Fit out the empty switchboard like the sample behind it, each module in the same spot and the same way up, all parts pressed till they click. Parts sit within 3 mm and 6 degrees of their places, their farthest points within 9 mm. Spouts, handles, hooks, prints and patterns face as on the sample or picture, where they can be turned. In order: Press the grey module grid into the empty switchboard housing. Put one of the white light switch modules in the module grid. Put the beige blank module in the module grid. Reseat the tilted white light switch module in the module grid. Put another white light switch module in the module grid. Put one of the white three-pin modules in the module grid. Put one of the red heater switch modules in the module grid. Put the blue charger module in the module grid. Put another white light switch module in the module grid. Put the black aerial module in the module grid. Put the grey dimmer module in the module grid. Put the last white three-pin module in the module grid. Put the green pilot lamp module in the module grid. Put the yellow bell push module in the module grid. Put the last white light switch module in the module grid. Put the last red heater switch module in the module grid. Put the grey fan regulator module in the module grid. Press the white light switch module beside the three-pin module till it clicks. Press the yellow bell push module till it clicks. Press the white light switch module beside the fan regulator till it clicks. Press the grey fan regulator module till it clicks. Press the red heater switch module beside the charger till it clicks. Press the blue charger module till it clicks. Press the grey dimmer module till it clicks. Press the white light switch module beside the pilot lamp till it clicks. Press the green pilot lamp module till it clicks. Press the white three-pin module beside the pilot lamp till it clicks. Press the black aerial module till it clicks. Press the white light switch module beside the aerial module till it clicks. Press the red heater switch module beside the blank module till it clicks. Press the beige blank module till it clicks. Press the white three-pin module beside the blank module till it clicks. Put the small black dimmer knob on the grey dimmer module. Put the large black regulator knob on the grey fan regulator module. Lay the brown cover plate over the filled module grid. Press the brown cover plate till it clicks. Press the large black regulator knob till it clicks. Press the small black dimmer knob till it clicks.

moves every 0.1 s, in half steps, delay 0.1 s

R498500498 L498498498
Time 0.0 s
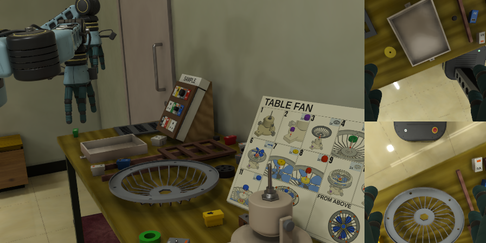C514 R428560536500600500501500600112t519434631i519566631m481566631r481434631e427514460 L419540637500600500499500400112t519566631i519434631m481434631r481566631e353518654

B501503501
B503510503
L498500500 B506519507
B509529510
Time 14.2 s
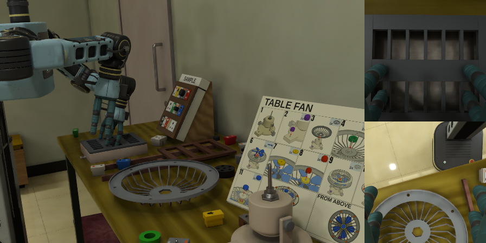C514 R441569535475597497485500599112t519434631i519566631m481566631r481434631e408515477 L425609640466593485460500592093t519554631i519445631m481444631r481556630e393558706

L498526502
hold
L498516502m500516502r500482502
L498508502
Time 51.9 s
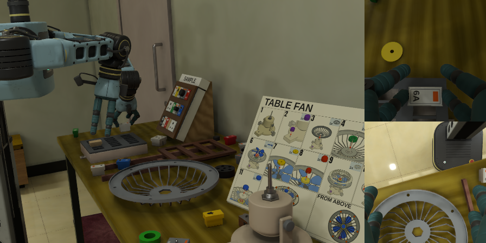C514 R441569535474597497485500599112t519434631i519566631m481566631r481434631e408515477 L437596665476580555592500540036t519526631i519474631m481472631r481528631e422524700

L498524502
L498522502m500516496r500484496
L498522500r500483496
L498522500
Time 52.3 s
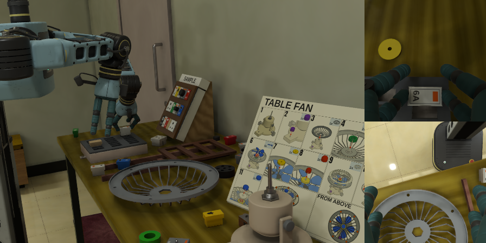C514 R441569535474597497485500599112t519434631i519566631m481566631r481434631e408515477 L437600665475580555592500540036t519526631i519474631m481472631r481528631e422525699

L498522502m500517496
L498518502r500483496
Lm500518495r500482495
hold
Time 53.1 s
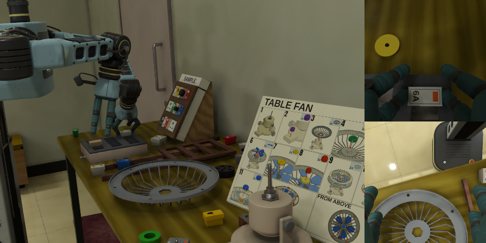C514 R441569536474596496481499598109t519438631i519563631m481563631r481437631e410516478 L437604665476580555592500540041t519529631i519472631m481472631r481528631e423527698

R470536573494428511500t500511500i500489500m500489500r500511500 L498494502i500484500m500489500r500511500
R462556588494414513500t500502500i500499500m500499500r500501500 L498486502m500487500r500513500
R459568596492406513500t500505500i500492501m500492501r500508501 L498474502m500487500r500513500
R458576601491404511500i500496500m500496500r500504500e622554615 L495456505498496500500e500462512
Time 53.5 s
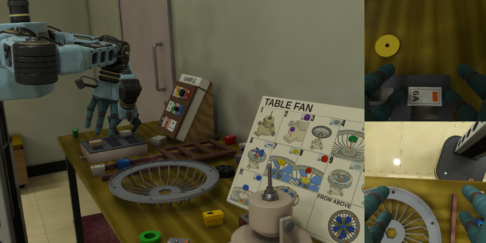C514 R436575547473594481443500582088t519448631i519553632m481553632r481447632e427523488 L437602665476580555592500540076t519547631i519454631m481461631r481539631e422526699

R458582603491402509500i500497499m500497499r500503499e621534639 L491438511496490497500m500494500r500506500e491446521
R458586603489404507500t500502500i500498499m500498499r500502499e614512660 L474428533487464492500e456442561
R461588600487406504500t500505500i500494500m500494500r500506500e596508674 L453428554478438485500
R464586588488418502500t500513500i500482500m500482500r500518500e567518664 L436434572471416478500
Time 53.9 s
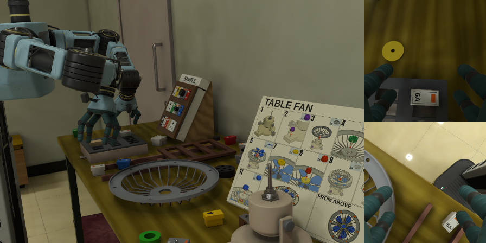C514 R430589563483591462408500539079t519453631i519548631m481548631r481452631e447528513 L435593668472583549587500550078t519547631i519453631m481454631r481546631e416517707

R470578575492432501500t500503500i500494500m500494500r500506500e540520644 L429444577471408472500
R477568553496452499500t500496500i500504500m500504500r500496500e522510608 L432458570476412471500
R486554530498470500500 L440472559481420473500
R494536513500484500500 L454488542487436478500
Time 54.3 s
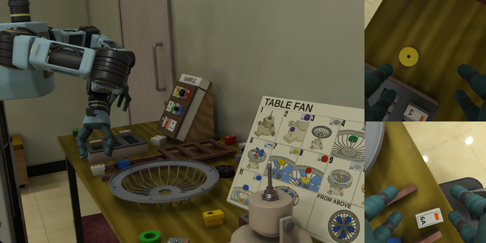C514 R426602575499588453400500503070t519456632i519542632m481542632r481458632e452530534 L424584679470593519553499585078t519547631i519453631m481453631r481547631e387514725

L466500530492452485500
L480504517497472492500
hold
hold
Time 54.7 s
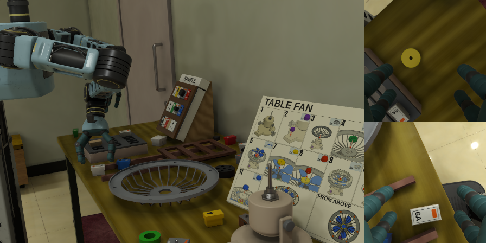C514 R426606576501588453400500498077t519454631i519546632m481546632r481454632e452531536 L418584684475597507528500596078t519547631i519453631m481453631r481547631e374515727

hold
L498498498
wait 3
R497498496 L499498496
hold
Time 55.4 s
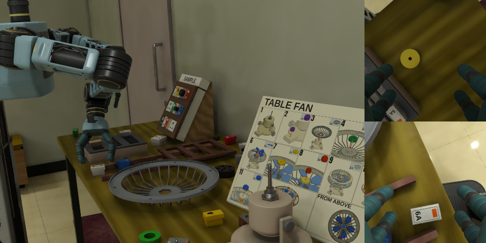C514 R425606576501588453400500498077t519454631i519547632m481547632r481453632e452531536 L418584685475596507528500596078t519547631i519453631m481453631r481547631e374515727

hold
hold
R498500498
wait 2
R498514498t500511500i500490500m500490500r500510500
R500526498
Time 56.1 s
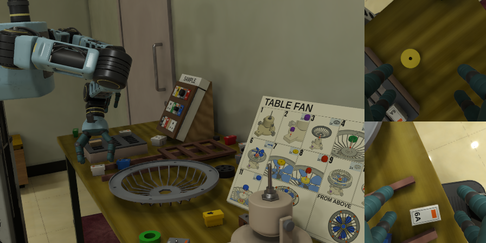C514 R425606576501588453400500498073t519456632i519545632m481545632r481455632e452531536 L418584684475596507528500596078t519547631i519453631m481453631r481547631e374515727

R500532498t500511499i500490499m500490499r500510499
R498528498t500511499i500489499m500489499r500511499
Rt500505500i500489500m500489500r500511500
R498508498t500505500i500495500m500495500r500505500
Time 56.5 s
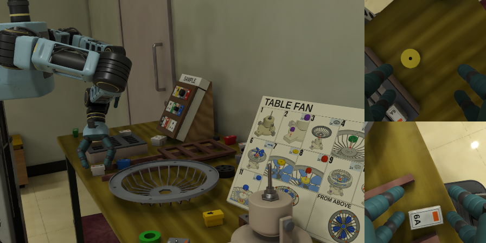C514 R425611576501588453400500498046t519470631i519532631m481532631r481468631e451533536 L418584684475596507528500596078t519547631i519453631m481453631r481547631e374515727

Rt500504500i500495500m500495500r500505500
R498496498t500503499i500497499m500496499r500504499
R498476500t500507498i500488497m500487497r500513497
R499452504500506500500t500512497i500480494m500478494r500522494
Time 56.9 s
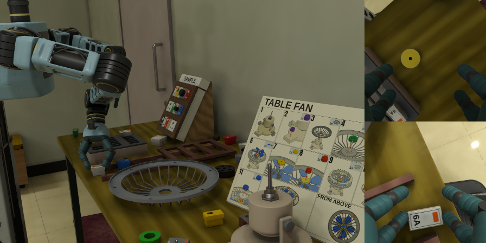C514 R425610576501588453400500498036t519474630i519526630m481529631r481471631e452533536 L418584684475596507528500596078t519547631i519453631m481453631r481547631e374515727

R503436525500532500500t500514496i500477492m500474491r500526491
R508434549500560500500t500495502i500507502m500498500r500502500
R509444572500584500500
R511454584500596500500t500490503r500503500e501504524
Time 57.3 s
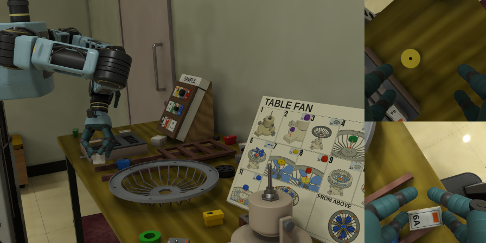C514 R426600583488588455403500525025t519477630i519519629m481529631r481471631e452531537 L418584684475596507528500596078t519547631i519453631m481453631r481547631e374515727

R511464588500602500500m500496500e501504526
R512470590500604500500r500505500
R514474591502604500500m500495500
R514478593502604500500r500506499
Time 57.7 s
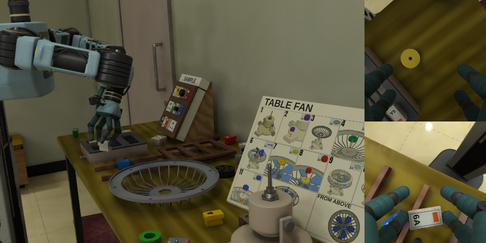C514 R428594599465588468433500574036t519474631i519526631m481529632r481471632e452532541 L418584684475596507528500596078t519547631i519453631m481453631r481547631e374515727

R516480593502604500500m500494499
R516482593500604500500m500493499r500507499
R518484593502604500500r500507499e499504508
R518486595502604498500m500492499
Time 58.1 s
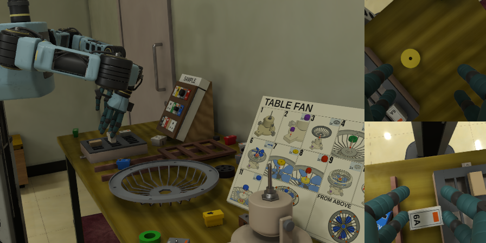C514 R430591615453588493486501599036t519474631i519526631m481529632r481471632e452534543 L418584684475596507528500596078t519547631i519453631m481453631r481547631e374515727

R522488596502604498500r500508499
R522490594502604498500m500492498
R524492594502604500500m500491498r500509498
R524496592502604498500
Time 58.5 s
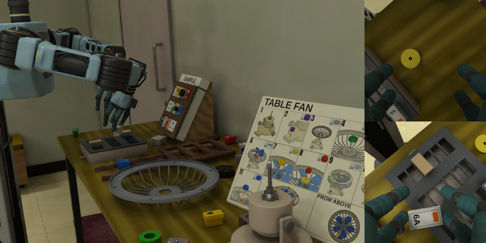C514 R434589632458588520544501590036t519474631i519526631m481529632r481471632e451535545 L418584684475596507528500596078t519547631i519453631m481453631r481547631e374515727

R524500592502604498500m500491498r500510498
R525502588502600498500m500490498e498498528
R522508580504592499500r500511498e498496532
R519514569504580499500
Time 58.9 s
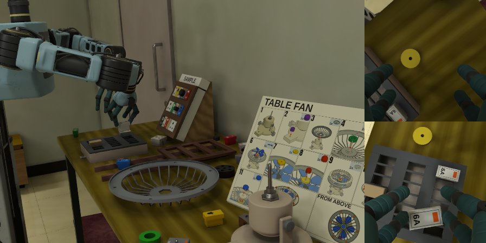C514 R439590647476589539586501551036t519474631i519526631m481529632r481471632e451535549 L418584684475596507528500596078t519547631i519453631m481453631r481547631e374515727

R514522550504560499500m500489497
R508530531502540498500r500512497
R504524515502522498500m500488497
hold
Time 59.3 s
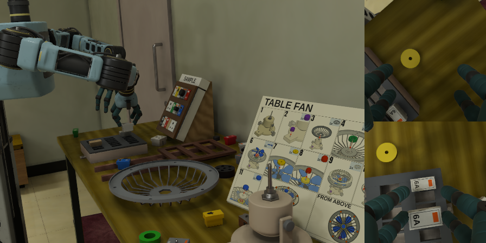C514 R441594654488588545597501525036t519474631i519526631m481528631r481471632e450536553 L418584684475596507528500596078t519547631i519453631m481453631r481547631e374515727

R500504500r500513497
hold
Rm500487497
Rr500514496
R498504500498498500500
R496512499498494500500m500486496
